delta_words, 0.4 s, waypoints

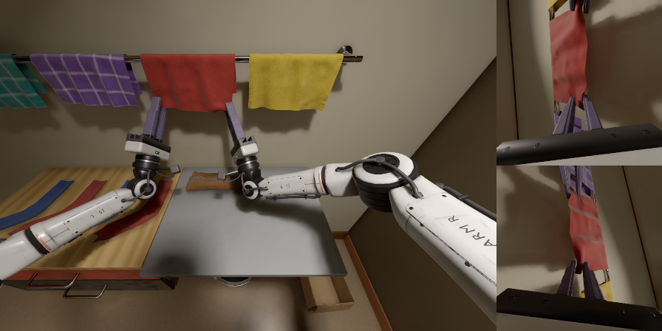R -60 215 503, -32 -64 70, 27 -77 -58, 18. L -272 200 504, 12 -64 76, 10 77 63, 20. Base. Head 0 42. Camera 1299, 0 67 74, 100 0 0

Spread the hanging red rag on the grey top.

R right 0 tipaway 0 close 12 L right 0 tipnear 1 close 11 B500500500 E497499
